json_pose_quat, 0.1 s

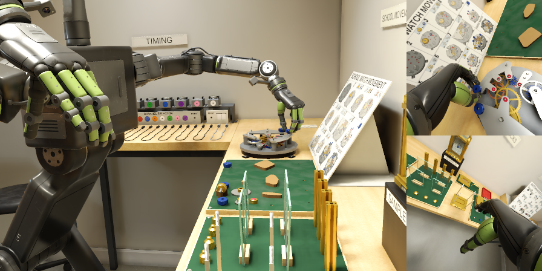R 349 -457 254, 0 0 -100, 100 0 0, 96, tips 15 -12 123, 21 106 124, 4 106 125, -13 107 122, -28 104 102. L 490 479 69, 0 0 -100, -86 52 0, 16, tips 16 -30 124, 24 -61 126, 6 -61 126, -10 -43 56, -22 -42 51. Base. Camera 684 -835 344, -36 91 -21, 93 36 -5
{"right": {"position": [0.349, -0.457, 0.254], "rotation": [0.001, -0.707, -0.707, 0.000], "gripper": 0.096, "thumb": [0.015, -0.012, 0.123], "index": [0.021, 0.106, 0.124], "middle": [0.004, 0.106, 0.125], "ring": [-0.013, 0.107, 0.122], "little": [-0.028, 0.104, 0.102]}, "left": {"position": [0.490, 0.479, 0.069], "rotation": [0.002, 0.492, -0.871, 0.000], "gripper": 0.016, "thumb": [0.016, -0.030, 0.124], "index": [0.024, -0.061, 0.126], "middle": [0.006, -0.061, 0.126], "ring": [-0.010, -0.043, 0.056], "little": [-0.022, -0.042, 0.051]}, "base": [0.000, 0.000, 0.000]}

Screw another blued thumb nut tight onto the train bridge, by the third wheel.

{"right": {"position": [0.350, -0.457, 0.254]}, "left": {"rotation": [0.001, 0.324, -0.946, 0.001], "gripper": 0.002, "thumb": [0.016, -0.039, 0.122], "index": [0.023, -0.053, 0.123], "middle": [0.006, -0.058, 0.125], "little": [-0.021, -0.042, 0.051]}}
